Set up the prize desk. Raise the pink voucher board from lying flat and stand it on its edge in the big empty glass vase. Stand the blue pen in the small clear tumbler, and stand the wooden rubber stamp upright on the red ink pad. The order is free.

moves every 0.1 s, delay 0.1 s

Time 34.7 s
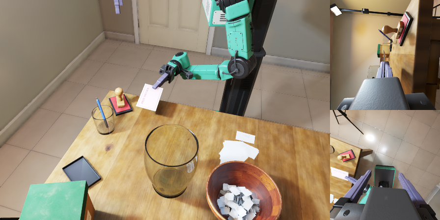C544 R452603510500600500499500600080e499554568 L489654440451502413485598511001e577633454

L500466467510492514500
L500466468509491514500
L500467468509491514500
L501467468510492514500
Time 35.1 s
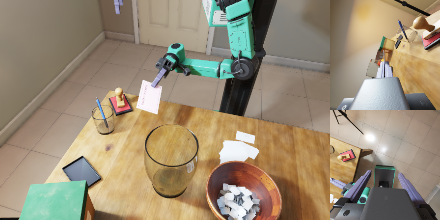C544 R453603510500600500499500600080e499554568 L489639426461507408463590523001e578632450

L501466468510492513500
L500467468509491513500
L500467469509491514500
L500467469510492514500e478504498
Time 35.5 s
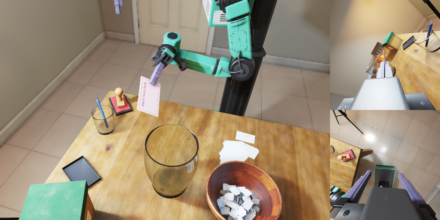C544 R453603510500600500499500600080e499554568 L489626411471515405443577529001e574633449

L500467469510492513500e473503496
L500467469509492513500
L500467469509492513500
L500468469510492513500
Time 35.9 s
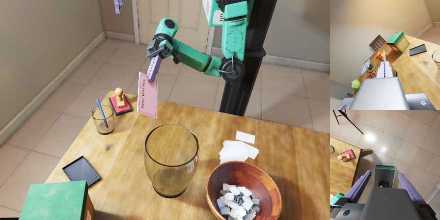C544 R452603510500600500499500600080e499554568 L488612397478524405425559532001e563634449

L500469469510492514500
L504473470510492514500
L510479471510491513500
L516487473509491513500
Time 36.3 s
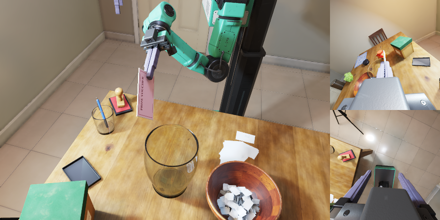C544 R452603510500600500499500600080e499554568 L489599383484535408412537529001e546632446

L521493474509492513500
L523497475510492513500e489493494
L523498475510492513500
L520503477510492512500
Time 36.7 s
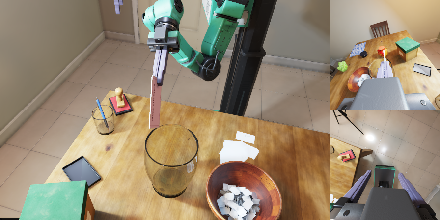C544 R453603510500600500499500600080e499554568 L496596371487546412404515522001e538629444

L516510479512494509500
L510522482514496505500
L504533485516498501500
L500539488517499499500
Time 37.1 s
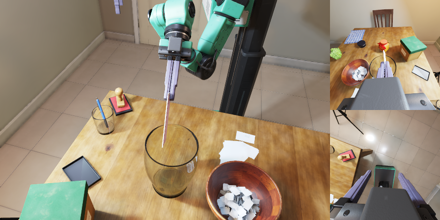C544 R452603510500600500499500600080e499554568 L503601361488560421401498514001e533625442

L499541489518500498500
L499540491518501498500
L498538491518501498500
L498536492517501498500
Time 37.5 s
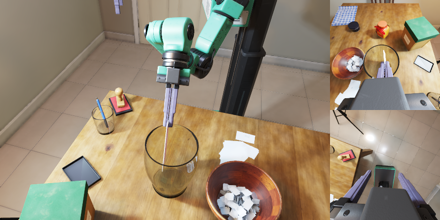C544 R452603510500600500499500600080e499554568 L502619356490579440401497513001e530622440

L498535492517500498500
L498533493516500498500
L498530494513501499500
L498523497508501500500
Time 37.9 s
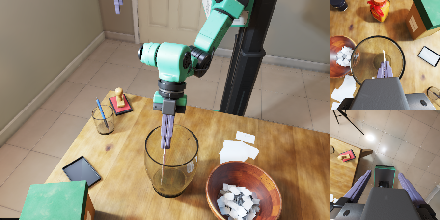C544 R452603510500600500499500600080e499554568 L501635352492592462401497513001e528616434

L498515499504500501500
L499508501
L499504501500500500510
hold
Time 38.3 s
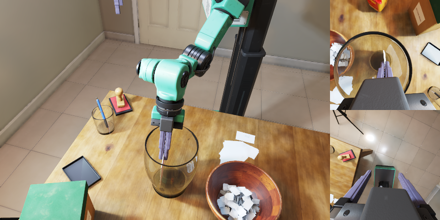C544 R452603510500600500499500600080e499554568 L500643351492595471401495513001e527615432

hold
hold
hold
hold
